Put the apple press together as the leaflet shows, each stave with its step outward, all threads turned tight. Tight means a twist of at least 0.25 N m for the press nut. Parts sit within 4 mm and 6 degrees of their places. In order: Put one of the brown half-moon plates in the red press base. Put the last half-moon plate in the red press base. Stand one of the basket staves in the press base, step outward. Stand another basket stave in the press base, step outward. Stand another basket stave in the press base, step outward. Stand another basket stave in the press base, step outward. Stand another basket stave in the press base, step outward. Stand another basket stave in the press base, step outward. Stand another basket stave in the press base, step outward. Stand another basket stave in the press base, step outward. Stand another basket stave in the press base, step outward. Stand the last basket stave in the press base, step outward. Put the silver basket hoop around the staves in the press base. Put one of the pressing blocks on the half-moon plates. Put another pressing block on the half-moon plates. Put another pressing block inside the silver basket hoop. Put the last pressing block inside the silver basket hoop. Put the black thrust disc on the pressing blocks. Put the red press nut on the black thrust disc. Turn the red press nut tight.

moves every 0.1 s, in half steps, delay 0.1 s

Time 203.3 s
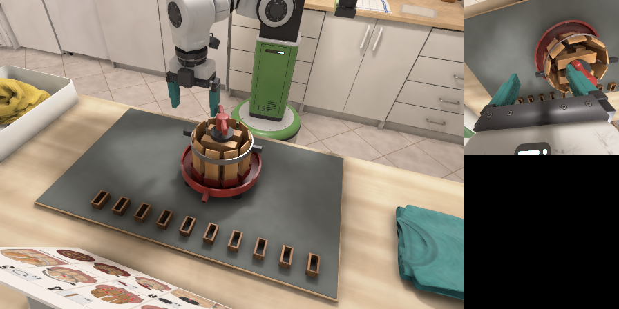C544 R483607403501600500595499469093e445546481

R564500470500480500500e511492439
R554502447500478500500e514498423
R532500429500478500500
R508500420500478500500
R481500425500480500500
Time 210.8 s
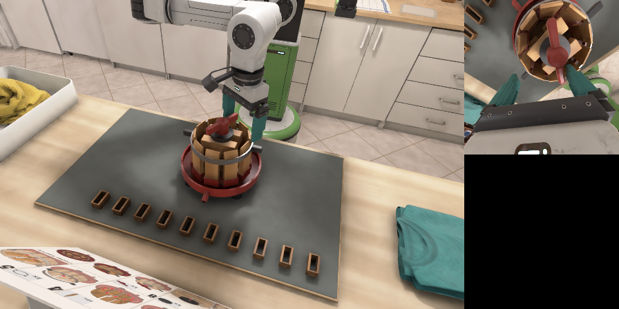C544 R509610390499600500437499578093e451558451

R445500499500500500460
R458500491500500500460
R474500491500500500460
R489498493500500500464
R496498498
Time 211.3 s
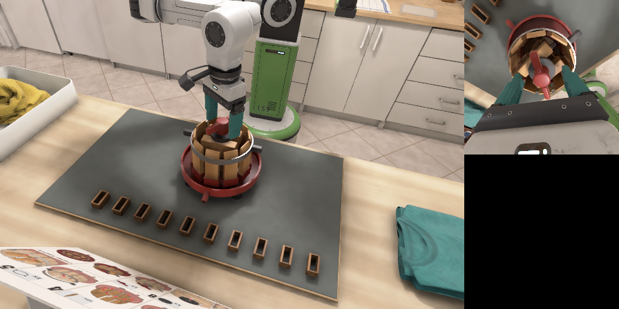C544 R499610390500600500437500578074e448560458

hold
hold
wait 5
R503500500
hold
hold
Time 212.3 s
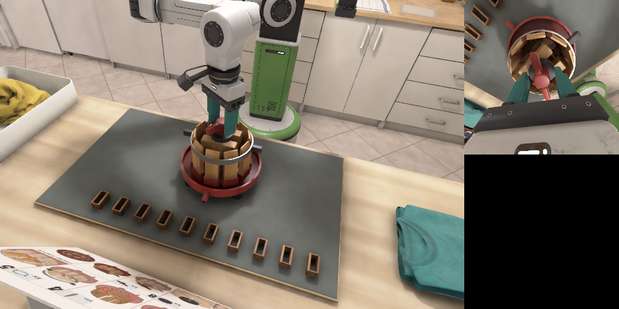C544 R499610390500600500437500578051e448560458

R500500500
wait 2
R500500500500500500460
R500500500500500500460
R500498500500500500460
hold
R500498500500500500460
R500500500500500500465
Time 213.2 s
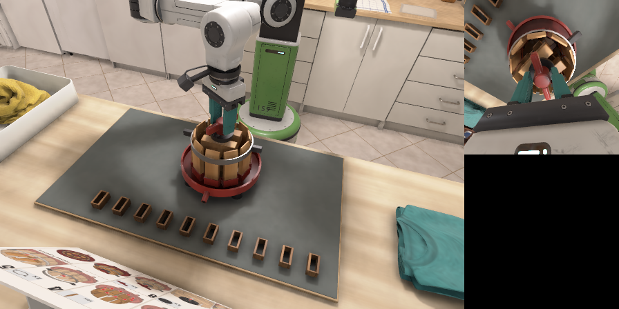C544 R499610390500600500437500578035e448560458

hold
hold
R500500500500522500500e500488503
R500500500500562500500
R500500500500590500500
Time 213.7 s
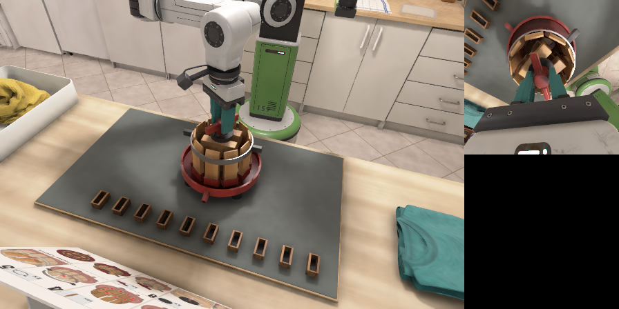C544 R499610390500600500447500585031e448560458

R502500499500600500500e501482502
R502500499500602500500
R502500499500602500500
R502500499500602500500e503482500
R502500499500602500500
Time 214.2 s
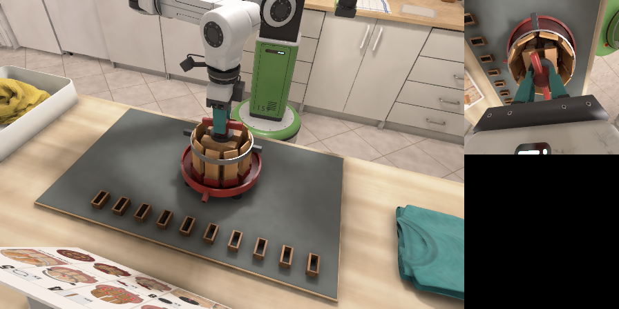C544 R499610390500600500533500594031e448556459

R500500497500602500500e503476503
R500500497500602500500
R502500496500588500500
R502500496500566500500
R502500496498550501500e501486502
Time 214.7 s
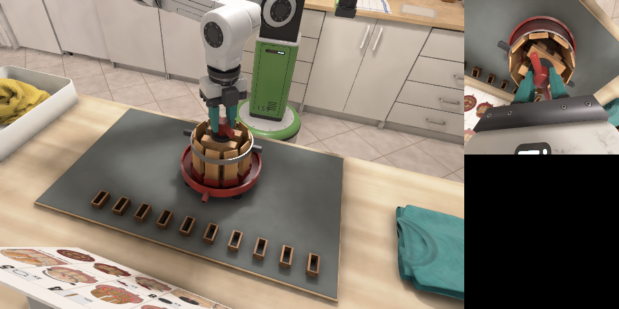C544 R499610390500600501593500537031e449550460

R500500497497542500500
R500500497499540498500
R500500497500540500500
R500500497500540500500
R499500498500540500500e501486504
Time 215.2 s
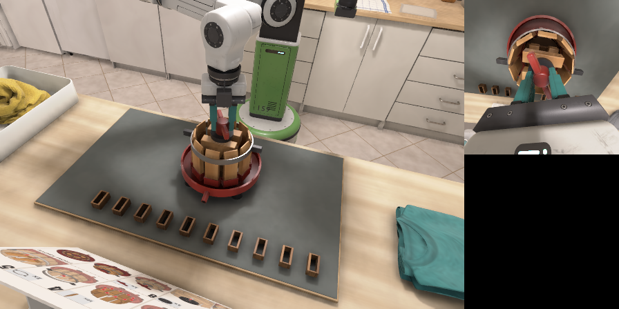C544 R499610390500600501600500501031e449548460

R499500498500542500500
R500500500500542500500
R500500500500536500500
R500500500500526500500
R500500500500518500500
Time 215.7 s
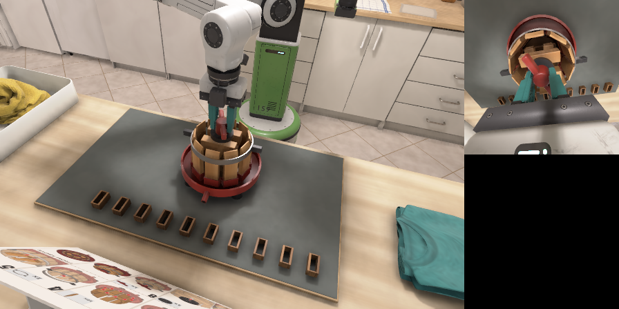C544 R499610390500600501595500469031e450545460

R500500500498516501500
R500500500500516500500
R500500500500516500500
R500500500500514500500
hold
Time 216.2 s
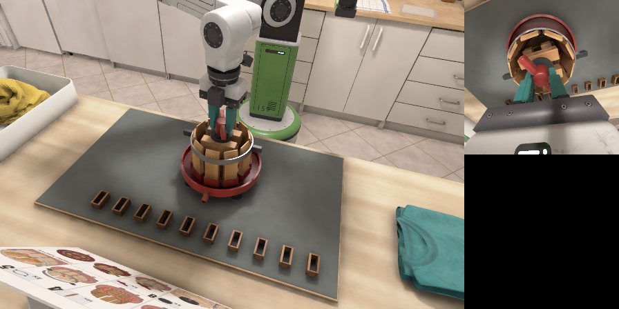C544 R499610390500600500591500458031e450545460

hold
R501500502500504500525
hold
hold
hold
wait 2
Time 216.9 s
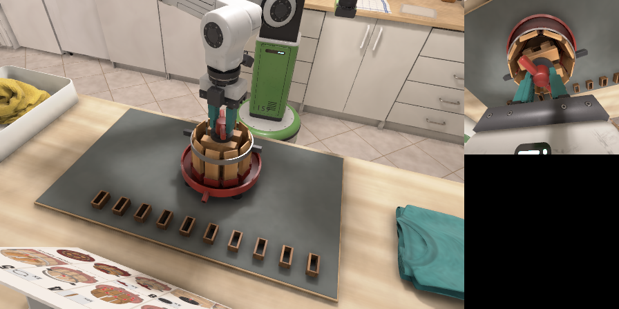C544 R499610390500600500590500456037e450545460

hold
hold
R500496500
R500482500
R500462500
